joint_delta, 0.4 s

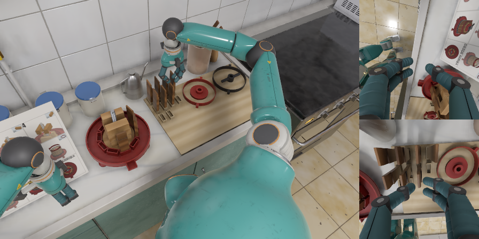R joints 76 78 -55 91 -88 96 -41, 487 -388 171, 0 -3 -100, -33 -94 2, 13, tips 0 -16 146, 12 15 147, -12 14 147. L joints 106 72 -78 118 -72 82 57, 399 166 222, 2 -9 -100, 98 -19 4, 22, tips 0 20 145, 12 -19 147, -12 -19 146. Torso joints 475. Base. Camera 27 196 924, 33 -48 -81, -77 -63 6

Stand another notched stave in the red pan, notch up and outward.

R483501470508493454496504t500498500i500502500m500503500 L501501501501500500500501t500500500i500500500m500500500 B500500500
